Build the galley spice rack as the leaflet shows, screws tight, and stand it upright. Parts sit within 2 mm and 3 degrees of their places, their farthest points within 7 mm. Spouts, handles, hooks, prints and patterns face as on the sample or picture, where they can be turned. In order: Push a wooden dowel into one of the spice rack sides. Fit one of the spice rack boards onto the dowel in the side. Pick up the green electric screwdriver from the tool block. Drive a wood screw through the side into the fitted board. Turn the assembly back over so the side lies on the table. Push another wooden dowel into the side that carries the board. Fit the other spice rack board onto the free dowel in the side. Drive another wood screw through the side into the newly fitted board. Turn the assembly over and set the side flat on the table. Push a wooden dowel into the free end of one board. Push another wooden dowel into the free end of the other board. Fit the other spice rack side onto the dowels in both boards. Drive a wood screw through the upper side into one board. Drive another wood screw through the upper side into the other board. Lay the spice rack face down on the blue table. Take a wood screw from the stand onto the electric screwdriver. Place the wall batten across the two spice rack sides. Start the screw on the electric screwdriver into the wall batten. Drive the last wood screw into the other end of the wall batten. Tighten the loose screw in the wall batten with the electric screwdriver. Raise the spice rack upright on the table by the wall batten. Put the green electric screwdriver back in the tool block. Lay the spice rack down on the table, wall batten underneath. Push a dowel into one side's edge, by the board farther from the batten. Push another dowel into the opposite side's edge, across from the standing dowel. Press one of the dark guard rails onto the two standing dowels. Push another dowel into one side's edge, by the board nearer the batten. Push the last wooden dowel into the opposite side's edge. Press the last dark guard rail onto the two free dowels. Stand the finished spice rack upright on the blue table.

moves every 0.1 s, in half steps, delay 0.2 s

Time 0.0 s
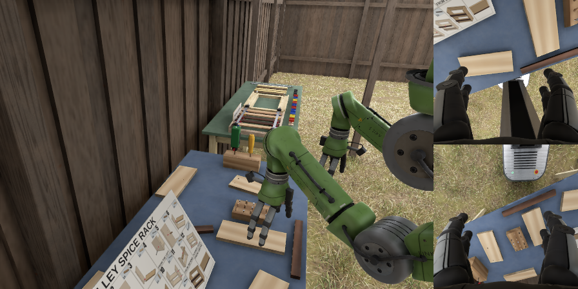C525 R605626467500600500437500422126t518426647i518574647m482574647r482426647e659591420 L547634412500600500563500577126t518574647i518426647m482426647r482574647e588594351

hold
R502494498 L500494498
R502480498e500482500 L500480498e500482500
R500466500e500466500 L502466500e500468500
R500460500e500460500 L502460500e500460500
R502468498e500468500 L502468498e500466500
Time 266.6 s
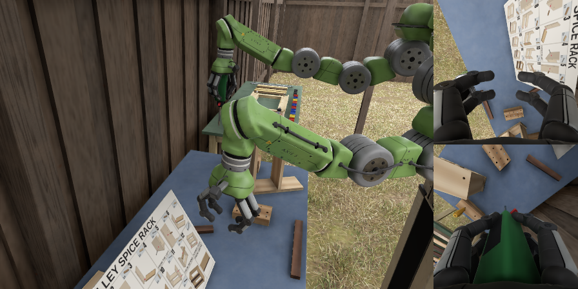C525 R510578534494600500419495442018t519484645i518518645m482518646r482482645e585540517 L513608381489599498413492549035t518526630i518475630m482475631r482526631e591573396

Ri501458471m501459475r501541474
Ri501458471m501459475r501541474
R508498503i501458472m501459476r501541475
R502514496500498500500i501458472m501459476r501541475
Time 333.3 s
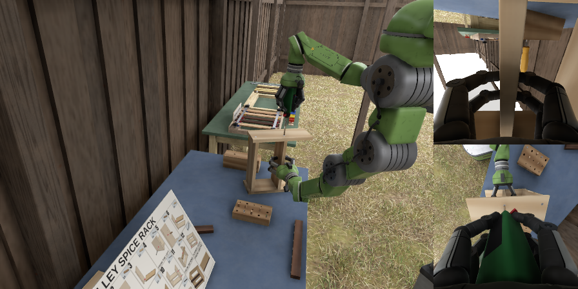C525 R580591542497600502402497483018t520484644i518518645m482518645r482482645e640547494 L579658551480498598402500480009t518512630i518487630m482487631r482513631e602603438

Li501532465m501533472r501467474
Li501532465m501533472r501467474
R506544498 Li501532465m501533472r501467474
Li501532465m501533472r501467474
Li501532465m501533472r501467474
Li501532465m501533472r501467474
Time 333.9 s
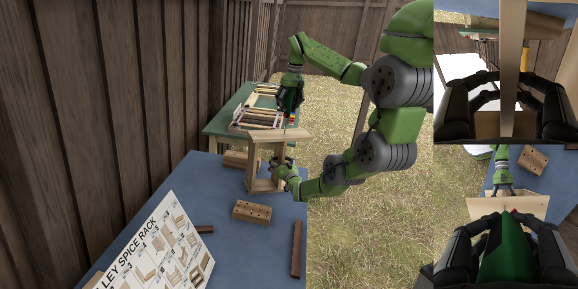C525 R580591542497600502402497482018t520484644i518518645m482518645r482482645e640547494 L579658551480498598402500480009t518513630i518487630m482487631r482513631e602603438

Li501532465m501533473r501467474
R508542497 Li501532465m501533473r501467474
R508532497 Li501532465m501533473r501467474
R508520497 Li501532465m501533473r501467474
R506506500 Li501532466m501533473r501467474
R506492498 Li501532466m501533473r501467474
R506476498 Li501532466m501533473r501467474
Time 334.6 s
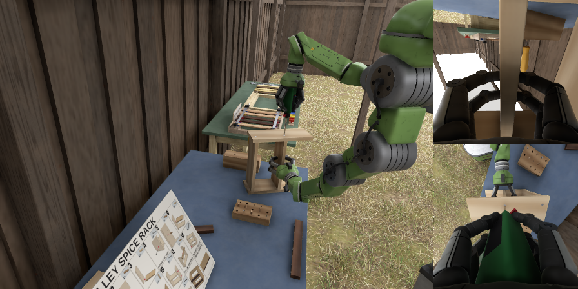C525 R580591542497600502402498482018t520484644i518518645m482518645r482482645e640547494 L579658551480498598402500480009t518512630i518487630m482487631r482513631e602603437

R506464496 Li501532466m501533473r501467475
R506468496 Li501532466m501533473r501468475
Li501532465m501533472r501468474
Li501532465m501533472r501467474
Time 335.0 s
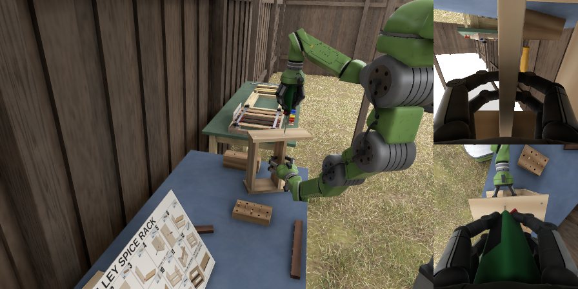C525 R581588543498600502401498484018t520484644i518518645m482518645r482482645e640544494 L579658551480498598402500480009t518512630i518487630m482487631r482513631e602603437

Li501532466m501533473r501467474
Li501532466m501533473r501467474
R504494498 L502494498i501532466m501533473r501467474
R504478498500502498500 L502478498i501532466m501533473r501467474
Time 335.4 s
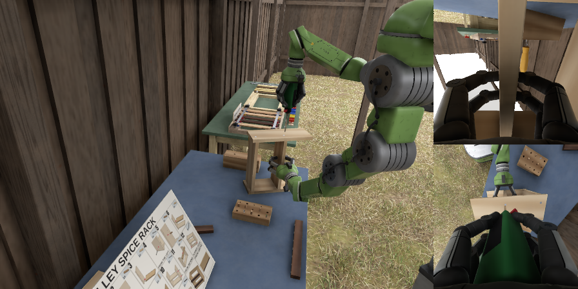C525 R581586543498600502401498484018t520484644i518518645m482518645r482482645e640543494 L579658551480498598402500480009t518512630i518487630m482487631r482513631e602603437

R504460504 L506458498500500500500i501532466m501533473r501467474
R514448521504504498500 L518434501506504500500i501532466m501533473r501467474
R529444542506508496500 L538424499512508501500i501532466m501533472r501467474
R555450562506512498500 L562422499514512501500i501532466m501533472r501467473
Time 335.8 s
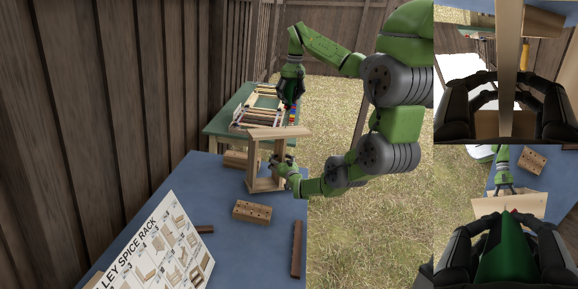C525 R580583544499600501401499485018t520484644i518518645m482518645r482482645e639539494 L579655551480499598402501480010t518512630i518487630m482487631r482513631e603602433

R580462574506516500500 L580426500514514501500i501532466m501533472r501467473
R598482581504520502500 L588430501514514501500i501532466m501533472r501467473
R602496578502522504500 L590430501514514501500i501532466m501533471r501467472
R598510569500522504500 L590424501516514501500i500532475m500533467r500466467
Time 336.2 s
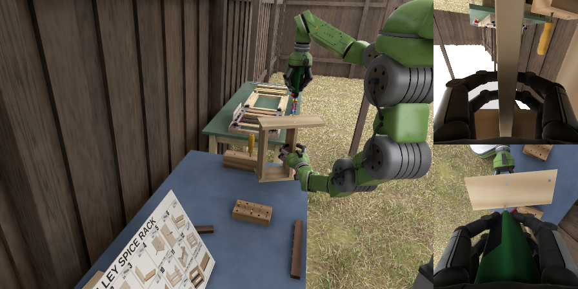C525 R589573556502600505400502493018t520484644i518518645m482518645r482482645e643530500 L590641550487491599401504488010t519512630i518487629m482487631r482513631e606601426

R587514556500520504500e547518533 L588420499518514499500i500531478r500466465
R571514541500518504500e540516527 L588418499518514499500i500530481m500532468
R560514529498516504500e534514521 L588414497520514500500
R548498520500512504500 L587440489512514503500t500478482i500530476r500465467
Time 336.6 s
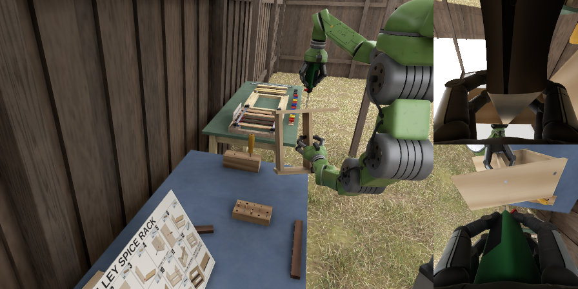C525 R609572573499600505400498509018t520484644i518518645m482518645r482482645e653531508 L609630550497486599400506497011t519514630i518487626m482489632r482514634e608599421

R535494511500508502500 L586432493512516501500
R520496502 L586432495510516501500
L584432496510514503500
R502496494 L583426504510516503500t501478481i500531474
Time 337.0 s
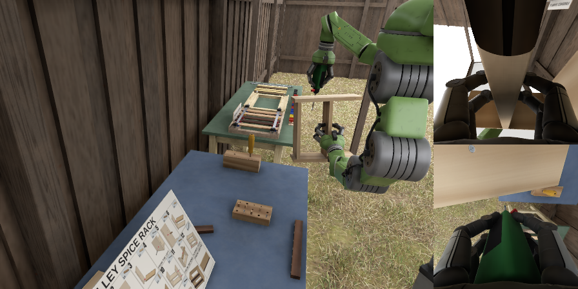C525 R619574579497600505402496519018t520484644i518518645m482518645r482482645e659534512 L630613550508474596401508510010t518513631i518487628m482489632r482514633e610597420

L579426512510516503500
L570426523508516505500
L560434529507516508500
L546442531505514508500m500532469r500466469
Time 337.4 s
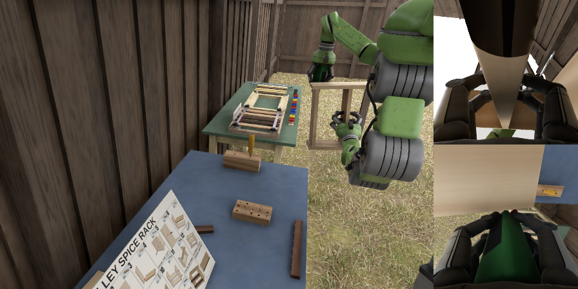C525 R619574579497600505402496518018t520484644i518518645m482518645r482482645e660534512 L647598551518468593402507521010t517513630i518487628m482488632r482514632e612595422

L536452529503510508500i500532472m500533469r500466471
L528460524501508508500i500532470m500533470r500466474
R499496490502502500500 L521466516498508506500i500533469m500533471r500467476
R499496490 L513478507t502480483i500533468r500467478
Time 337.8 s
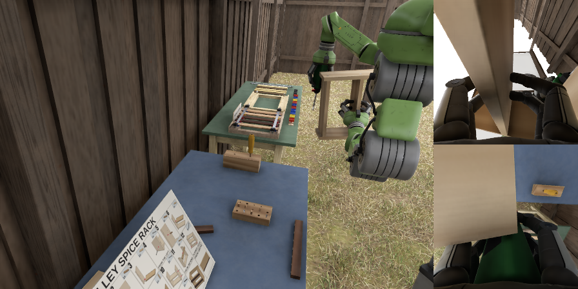C525 R620574579497600504402496518018t520484644i518518645m482518645r482482645e660533512 L656588558525465590404503528010t517512629i518486630m482487631r482514629e615592429

Li500534467r500468480
hold
Li500534465m500535470r500468481
hold
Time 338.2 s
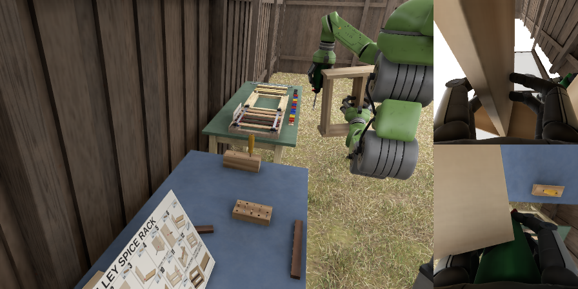C525 R620574579497600504402497518018t520484644i518518645m482518645r482482645e660533512 L658586560527465590404502529011t517512629i518486630m482486631r482513628e616591431

Lr499468482
B501500500
Li500533464r499469483
B503500501
Li499533463m499534470r499469484 B504500501
B505500501
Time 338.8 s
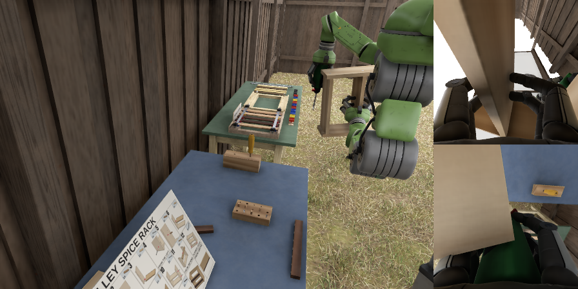C525 R620574579497600504402497518018t520484644i518518645m482518645r482482645e659533512 L658586560526465590404502529011t517512629i518486630m482486631r482513628e616592432

Lt502480483i499533462m499535470r499469485 B504500500
B505501501
Li499533461m499535470r499469486 B506501501
B507500501
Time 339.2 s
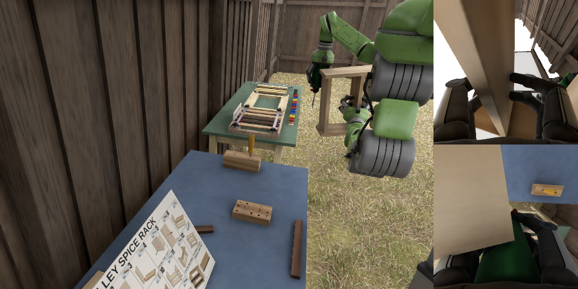C525 R619574581497600504402497518018t520484644i518518645m482518645r482482645e659533514 L657586562526465590404502529011t517512629i518486630m482486631r482513628e615592433

Lm499535470r499470487 B507500501
B508501502
B508501502
B509500501
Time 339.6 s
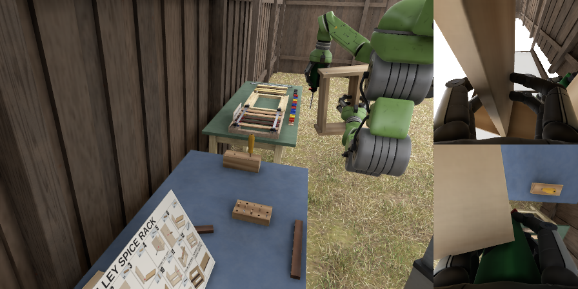C525 R617574583497600504402497518018t520484644i518518645m482518645r482482645e657533516 L655586564526464590404502528011t517512629i518486630m482487631r482514628e614592435

B509500501
B510501502
B510501502
Li499533461m499534470r499470487 B510501502
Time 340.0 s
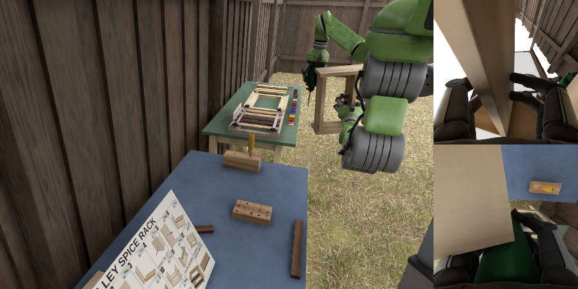C525 R615574587497600504402497517018t520484644i518518645m482518645r482482645e655533520 L653586567525464590404502528010t517512629i518486630m482487631r482514628e612592439

Li499533461m499534470r499470487 B510500502
Li499533461m499534470r499470487 B511500502
Lm499534470r499470486 B511501502
Lt502480482m499534470r499470486 B511501502
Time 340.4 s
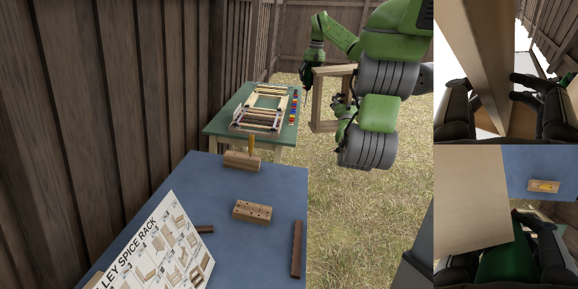C525 R612574590497600504401497517018t520484644i518518645m482518645r482482645e653533524 L650586571525464590404502527010t517512629i518486630m482487631r482514628e610592442

Li499533461m499534470r499470487 B511501502
Li499533461m499534470r499470487 B511500502
Li499532461m499534470r499470487 B511501502
Li499532461m498534470r499470487 B511501502
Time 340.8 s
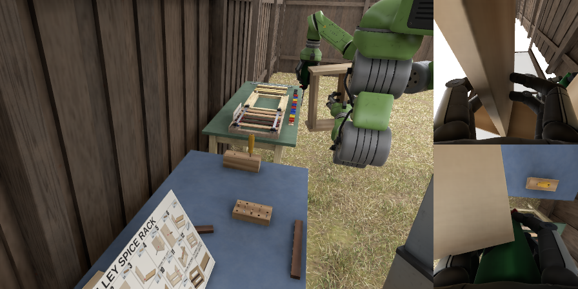C525 R609574594497600504401497516018t520484644i518518645m482518645r482482645e650533528 L647586575524464590404502527011t517512629i518486630m482487631r482514628e608592446

Li499532461m498534470r499470487 B511501502
Li499532461m498534470r499470487 B511500502
Li499532461m498534470r499470487 B511500502
Li499532461m498534470r499470487 B511501501
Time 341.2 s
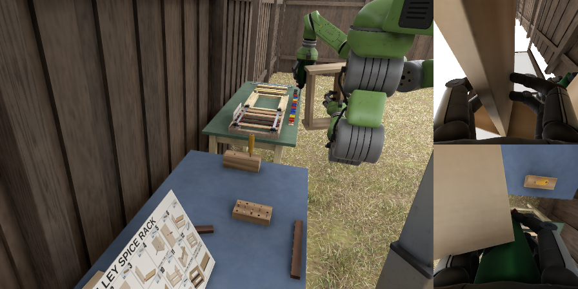C525 R606574598497600504401497516018t520484644i518518645m482518645r482482645e647533532 L645586579524464590403502526011t517512629i518486630m482487631r482514628e606592450

Li499532461m498534470r499470487 B510501501
Li499532461m498534470r499470487 B510501502
Li499532461m498534470r499470486 B510500502
Li499532461m498534470r499470486 B509501502
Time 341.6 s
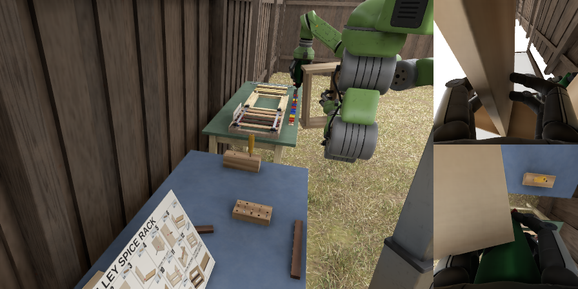C525 R603574602497600504401497515018t520484644i518518645m482518645r482482645e645533536 L642586583523464590403502526011t517512629i518486630m482487631r482514628e604592454

Li499532461m498534470r499470486 B508501501
Li499532461m498534470r499470487 B508501501
Li499532461m498534470r499470487 B508500501
Li499532461m498534470r499470487 B507500502
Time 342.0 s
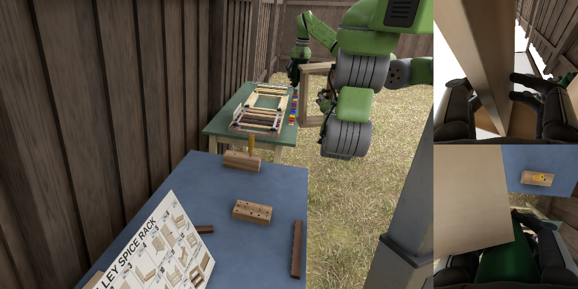C525 R600574605497600504401497514018t520484644i518518645m482518645r482482645e643533540 L639586587523464591403502525011t517512629i518486630m482487631r482514628e602592457

Li499532461m498534470r499470487 B506500501
Li499532461m498534470r499470487 B505500501
Li499532461m498534470r499470487 B505500501
Li499532461m498534470r499470487 B504500501
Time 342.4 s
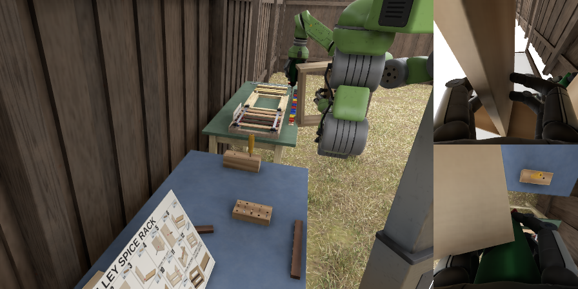C525 R598574608497600504401497514018t520484644i518518645m482518645r482482645e641533542 L637586590522464591403502525011t517512629i518486630m482487631r482514628e601592460

Li499532461m498534470r499470487 B504501500
Li499532461m498534470r499470487 B503501500
Li499532461m498534470r499470487 B502500501
Li499532461m498534470r499470487 B501500501
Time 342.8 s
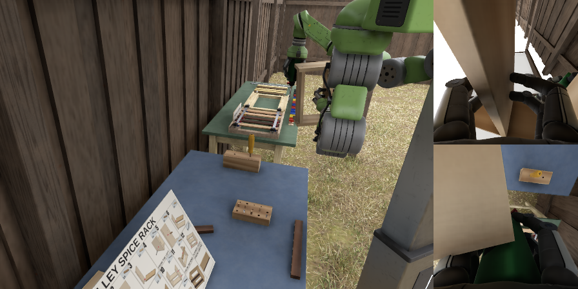C525 R597574609497600504401497514018t520484644i518518645m482518645r482482645e640533544 L636586591522464591403502525011t517512629i518486630m482487631r482514628e600592461

Li499532461m498534470r499470486
Li499532461m498534470r499470486 B505500500
Li499532461m498534470r499470486 B514500502
Li499532461m498534470r499470487 B526502504
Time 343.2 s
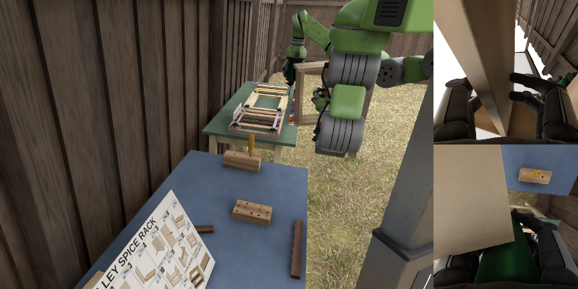C525 R597574610497600504401497514018t520484644i518518645m482518645r482482645e639533544 L635586592522464591403502524011t517512629i518486630m482487631r482514628e599592462

Li499532461m497534470r499470487 B535503506
Li499532461m497534470r499470487 B539503507
Li499532461m497534470r499470487 B537502507
Li499532461m497534471r499470487 B529502505
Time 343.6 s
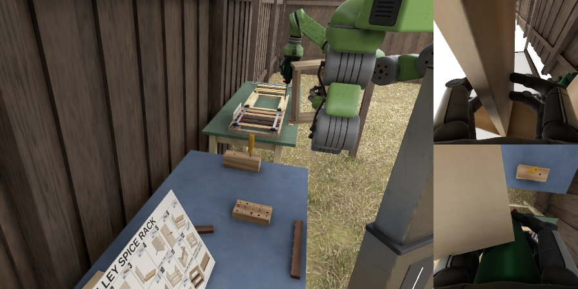C525 R592573616497600504401496513018t520484644i518518645m482518645r482482645e634533553 L631585599521464591403502523011t517512629i518486630m482486631r482514628e595592470

Li499532461m497534471r499470487 B517501503
Lt502479482i499532461m497534471r499470487
Li499532461m497534470r499469486
Li499532461m497534470r499469486
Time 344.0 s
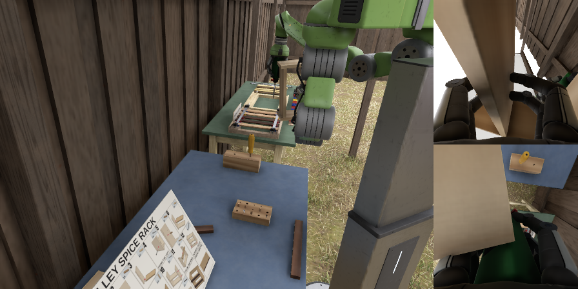C525 R581575630498600503401497511018t520484644i518518645m482518645r482482645e627533564 L620587613520465592402503522011t517513629i518486630m482487631r482514628e589592480

Li499532461m497534470r499469486
Li499532461m497534470r499469486
Li499532461m497534471r499470487
Li499532461m497534471r499470487
